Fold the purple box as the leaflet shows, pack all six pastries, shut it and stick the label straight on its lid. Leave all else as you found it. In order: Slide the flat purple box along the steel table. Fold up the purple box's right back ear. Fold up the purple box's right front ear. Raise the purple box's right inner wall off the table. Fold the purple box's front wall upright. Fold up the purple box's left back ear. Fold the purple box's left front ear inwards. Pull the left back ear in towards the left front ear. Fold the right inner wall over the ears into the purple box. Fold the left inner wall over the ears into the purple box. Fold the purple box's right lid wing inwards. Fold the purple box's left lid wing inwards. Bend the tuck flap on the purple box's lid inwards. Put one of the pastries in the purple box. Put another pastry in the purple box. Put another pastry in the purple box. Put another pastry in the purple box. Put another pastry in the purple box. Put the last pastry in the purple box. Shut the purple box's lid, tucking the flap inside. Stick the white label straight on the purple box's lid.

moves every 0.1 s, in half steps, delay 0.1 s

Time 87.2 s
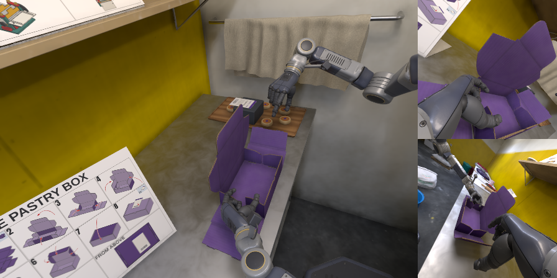C538 R555616434482597481432474431057t515498625i515596626m506544574r491540566l479539560e643605436 L511645362545524586589497455040t522492625i518418626m506456569r490459561l479460556e559619247

Li497495500m500500501r500500501l500500501
Lt494502500i498495500m500500502
Lm500500503r500500502l500500502
Rt500498500i502503500m500501509 Lr500500502
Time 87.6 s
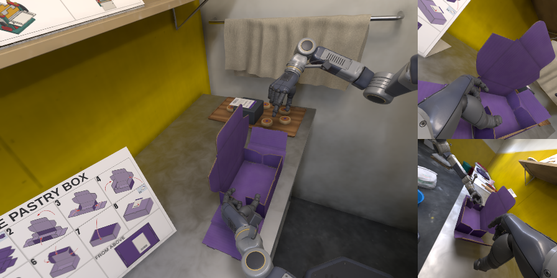C538 R555616434482597481432474432057t515498625i515596626m506544574r491540566l479539560e643605436 L511645362545524586589497455044t521494625i518414626m506457569r490459561l479460556e559619247

Rt500494500i505507500m499512533 Ll500500501
Rt500492499i506509499m499533547 Li497498499m500500501
Rt500493499i507507499m500554540
Rt501496499m501550520
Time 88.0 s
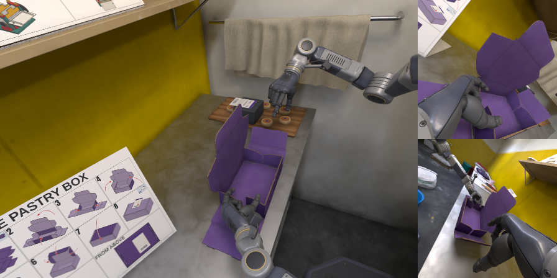C538 R555616434482597481432474432071t515492624i519603625m505553606r491540566l479539560e643606436 L511645362545524586589497455045t522495625i518413626m506457571r491459563l478460557e559619247

Rm501532504
Rm501515500
Rt500499500
Rt500508501i500492501m500491500 Lt493501499m500500501r500500501l501501501
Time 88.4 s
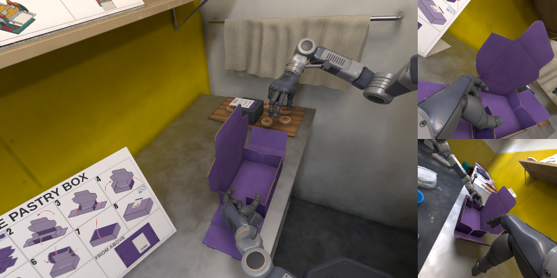C538 R555616434482597481432474432096t515488623i524605625m506604626r491540566l479539560e643606436 L511645362545524586589497455045t522495625i518414626m506457571r491459563l478460557e559619247

Rt500511502i500487501 Li497497499
Rt500514501i500489500m500489499
Rt500510500m500489499 Lt493501500
Ri500494499m500488500 Li497497500m500499501
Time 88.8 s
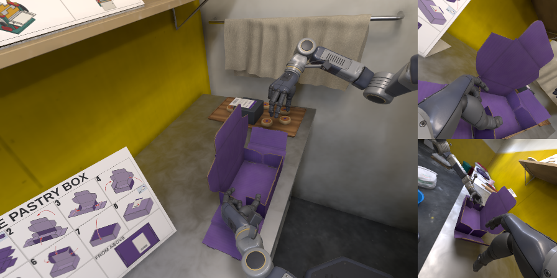C538 R555616434482597481432474432081t515497625i523592627m506595625r491540566l479539560e643605436 L512645363545524586589497455046t522496624i518414626m506457571r491459564l479461558e559619247

Ri500489500m500488501 Lr499500501l500500501
Rt499502498i500488500m500494500
Rt499510500i500496500m500495500 Lm500500501
Rt500507501m500499500 Li497498499
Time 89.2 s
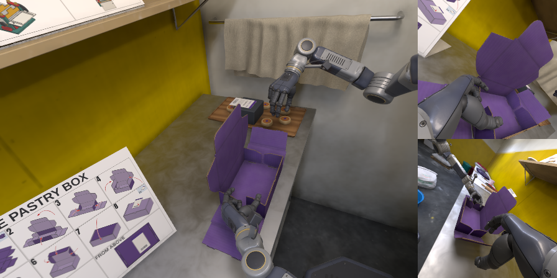C538 R555616434482597481432474432065t515504624i523584626m506583626r491540566l479539560e643605436 L512645363545524586589497455047t522497625i518412626m506456572r490459564l479461558e559619247

Rt500507500i500497499m500495499r499500499l500500499
Rt500500499i500497500m500498500r499500500l501500500
Rt500502499i500497500l501500500
Rt500505500i500498500m500498500
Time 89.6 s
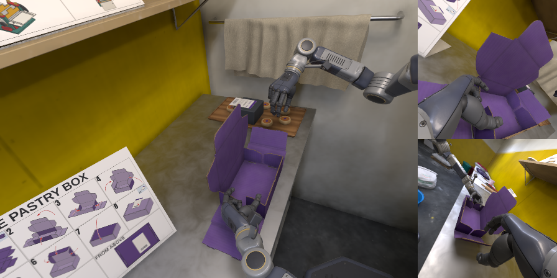C538 R555616434482597481432474432052t515512625i523580625m506579625r490540565l479539559e643605436 L512645363545524586589497455047t522497625i518413626m506457572r490459565l479461559e559619247

Rt501515499i500493500m500493499r500500498l500500498 Lm500500501
Rt500502500i500499500m500499500r501500500l499500500
Ri500502500m500502500r500500501l500500501
Ri500504500l500500501
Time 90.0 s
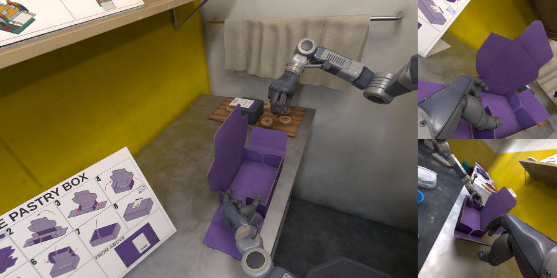C538 R555616434482597481432474432039t515520624i523575625m506574625r490540565l479539559e643605436 L512645363545524586589497455047t522497625i518413626m506457573r490459565l479461559e559619247

R498502501501498502500
R499512502499496502500
R498530509493492506500
R499544513490488509500
